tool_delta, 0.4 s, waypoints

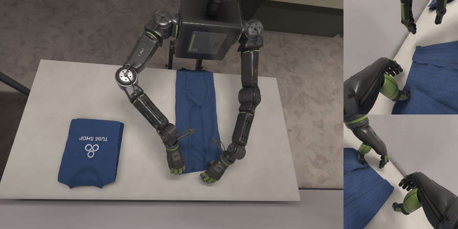R 114 852 19, 5 99 -13, 35 -14 -93, 52, tips 15 14 124, 21 80 125, 4 80 125, -13 81 121, -28 83 109. L 278 912 -24, -10 99 -12, 64 16 75, 58, tips 15 -7 124, 21 -80 125, 4 -81 125, -13 -81 122, -27 -82 109. Base. Camera 1740, 9 95 31, 100 -10 0

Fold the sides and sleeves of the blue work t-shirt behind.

R519514516509498514500t500500500i500500500m500499500r500500500l500499500 L480541457489495459495t500495500i500500500m500500500r500500500l500500500 B500500500
